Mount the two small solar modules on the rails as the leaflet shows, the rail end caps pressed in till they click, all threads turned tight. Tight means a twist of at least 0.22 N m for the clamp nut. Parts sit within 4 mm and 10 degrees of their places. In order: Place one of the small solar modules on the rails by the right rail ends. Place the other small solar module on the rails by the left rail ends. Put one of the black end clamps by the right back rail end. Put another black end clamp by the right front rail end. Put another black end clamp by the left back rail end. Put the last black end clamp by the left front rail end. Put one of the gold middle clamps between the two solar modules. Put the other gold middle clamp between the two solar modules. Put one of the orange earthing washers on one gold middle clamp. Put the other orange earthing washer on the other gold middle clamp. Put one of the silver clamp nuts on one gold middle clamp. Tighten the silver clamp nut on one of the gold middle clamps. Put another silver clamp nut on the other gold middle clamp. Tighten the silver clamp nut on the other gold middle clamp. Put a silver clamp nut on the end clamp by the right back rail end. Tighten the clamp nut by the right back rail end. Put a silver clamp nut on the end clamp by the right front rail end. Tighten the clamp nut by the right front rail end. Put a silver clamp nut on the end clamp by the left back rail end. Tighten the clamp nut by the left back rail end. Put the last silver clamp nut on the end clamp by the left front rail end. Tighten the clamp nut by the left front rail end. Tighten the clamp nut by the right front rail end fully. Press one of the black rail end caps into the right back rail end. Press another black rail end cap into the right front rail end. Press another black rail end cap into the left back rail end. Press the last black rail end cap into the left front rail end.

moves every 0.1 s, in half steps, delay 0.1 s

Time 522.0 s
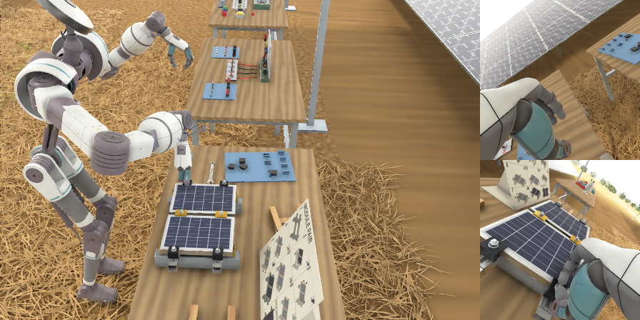C535 R455785615501600500503500400000t524544633i528571636m509556579e406703544 L429740815500600500400500503040t521472653i533411655m509412655e321758842

R506500501500490500500t502508497i501492496e505480505
R506498501500476500500t500502499i500497499e500460498
R506498501500442500500t500499500i500501500e478454478
R506500499500410500500
R502500498500394500500t500498500i500501500
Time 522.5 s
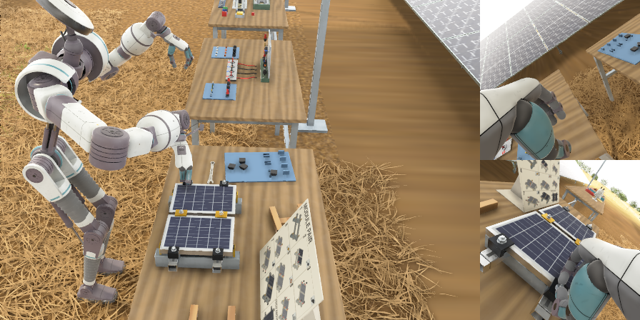C535 R456784615500600500531500405000t524544633i528573636m509556579e402696540 L430740815500600500400500503040t521472653i533411655m509412655e321758842

R501500496500392498500t500498500i500501500
R501498496500392498500t500496500i500503500
R502498498500392498500e382494432
R504498499502396498500i499503500m500499503
R502498500502402498500t500500501m500499507
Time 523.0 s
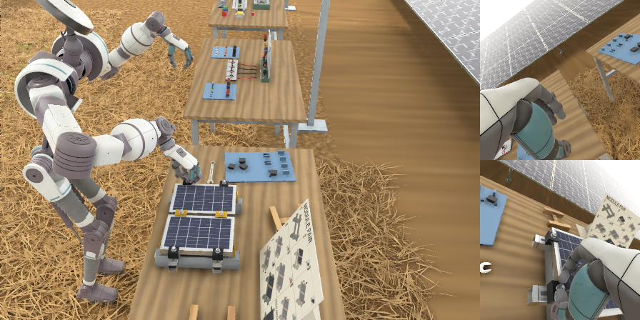C535 R456784615498600499596501471006t524539633i528575636m509556579e376694524 L429740815500600500400500503040t521472653i533411655m509412655e321758842

R502500498502412498500m500500507e419496465
R502500498504424499500m500500508
R504498501504432499500m500500507
R504498501502436498500m500499505e481486494
R502500500502440500500
